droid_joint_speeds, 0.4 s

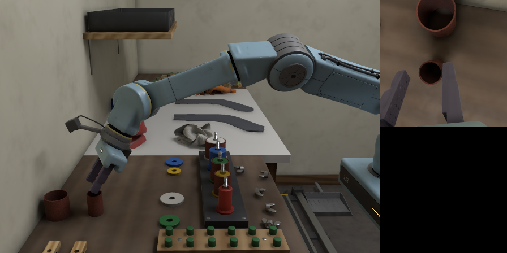R joints -20 65 -26 50 34 46 132, 841 162 77, 52 21 -83, 38 -93 0, 43. Torso joints 468. Base. Camera 635 910 444, -1 -95 -32, -100 1 0

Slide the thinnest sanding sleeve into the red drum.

[0.00, 0.06, 0.06, 0.07, 0.09, -0.16, -0.03, 0.40, 0.000, 0.000, 0.000, 0.000]
